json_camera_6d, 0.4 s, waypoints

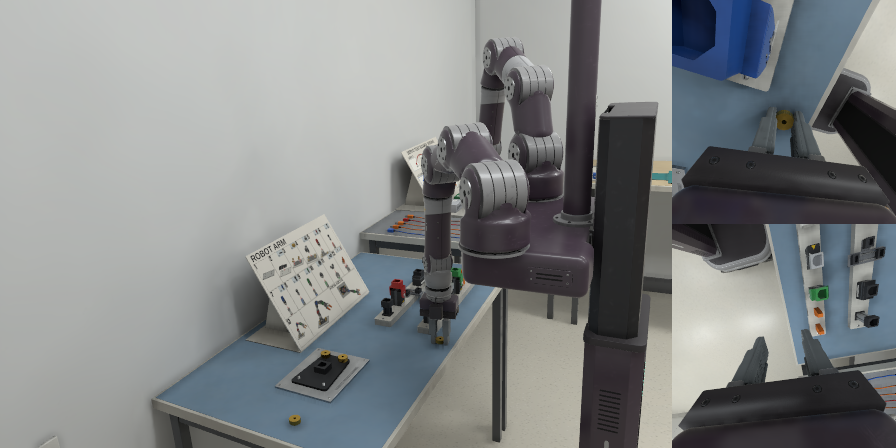R 458 -7 1668, 8 96 28, -84 -8 53, 48. L 281 309 1497, 8 96 28, 92 3 -39, 23. Base. Camera 762, -8 -95 -29
{"right": {"position": [0.458, -0.007, 1.668], "rotation": [-0.530, 0.277, -0.802, -0.844, -0.084, 0.529], "gripper": 0.048}, "left": {"position": [0.281, 0.309, 1.497], "rotation": [0.382, -0.288, 0.878, 0.921, 0.035, -0.389], "gripper": 0.023}, "base": [0.000, 0.000, 0.000]}

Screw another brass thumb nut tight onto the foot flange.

{"right": {"position": [0.457, -0.007, 1.668], "rotation": [-0.530, 0.277, -0.802, -0.844, -0.084, 0.529], "gripper": 0.048}, "left": {"position": [0.270, 0.292, 1.487], "rotation": [0.342, -0.290, 0.894, 0.936, 0.023, -0.351], "gripper": 0.007}, "base": [0.000, 0.000, 0.000]}
